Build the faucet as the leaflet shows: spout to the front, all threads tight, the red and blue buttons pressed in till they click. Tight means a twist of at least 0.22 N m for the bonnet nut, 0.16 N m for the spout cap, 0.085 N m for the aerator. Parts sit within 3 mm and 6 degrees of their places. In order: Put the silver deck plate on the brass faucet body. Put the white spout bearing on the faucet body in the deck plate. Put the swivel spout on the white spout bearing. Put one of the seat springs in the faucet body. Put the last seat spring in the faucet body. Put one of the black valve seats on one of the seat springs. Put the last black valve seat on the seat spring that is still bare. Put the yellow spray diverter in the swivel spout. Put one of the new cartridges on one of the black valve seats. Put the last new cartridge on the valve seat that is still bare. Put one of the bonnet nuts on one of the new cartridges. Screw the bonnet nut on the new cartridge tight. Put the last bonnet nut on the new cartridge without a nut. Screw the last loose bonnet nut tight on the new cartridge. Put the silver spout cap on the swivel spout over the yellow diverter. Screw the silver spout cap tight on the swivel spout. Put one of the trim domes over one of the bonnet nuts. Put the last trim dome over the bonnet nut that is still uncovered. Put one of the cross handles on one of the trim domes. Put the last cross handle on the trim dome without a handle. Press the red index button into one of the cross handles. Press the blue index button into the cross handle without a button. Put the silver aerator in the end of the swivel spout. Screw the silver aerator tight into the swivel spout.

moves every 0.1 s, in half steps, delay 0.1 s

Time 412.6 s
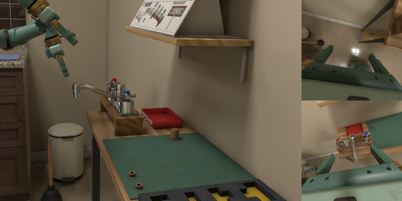C515 R442529527568570521530500404110e420474447 L415572608533594509528499404110e339541642

hold
hold
hold
hold
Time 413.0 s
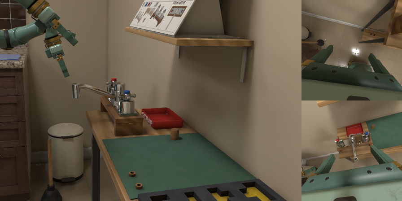C515 R442529527568570521530500404110e421474447 L415572608533594509528499404110e339541642

hold
hold
hold
hold
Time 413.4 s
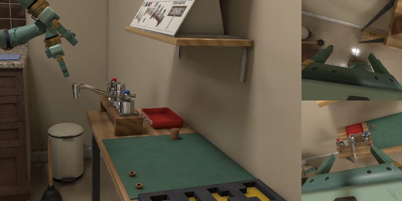C515 R442529527568570521529500404110e421474447 L415572608533594509528499404110e339541642

done
